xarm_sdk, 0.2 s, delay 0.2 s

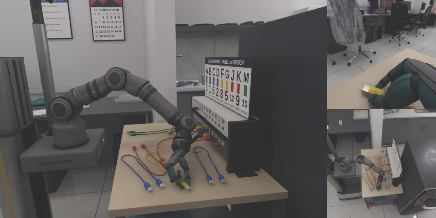R 481 -345 11, 27 -61 -75, -91 -41 0, 3, tips 14 27 104, 13 50 105, 5 37 60. Base. Camera 352 -933 394, 12 97 -23, 99 -13 -3
arm.set_servo_cartesian([480.7, -344.9, 11.1, -179.9, -41.6, -66.2])
arm.set_gripper_position(34)
arm.move_thumb(13.6, 27.4, 104.2)
arm.move_index(13.4, 49.5, 105.2)
arm.move_middle(5.3, 36.9, 59.8)
base.move(0.0, 0.0, 0.0)

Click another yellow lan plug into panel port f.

arm.set_servo_cartesian([483.0, -339.4, 31.7, -179.8, -41.0, -65.0])
arm.set_gripper_position(0)
arm.move_thumb(13.7, 42.0, 99.2)
arm.move_index(15.6, 36.1, 100.2)
arm.move_middle(5.3, 36.9, 56.2)
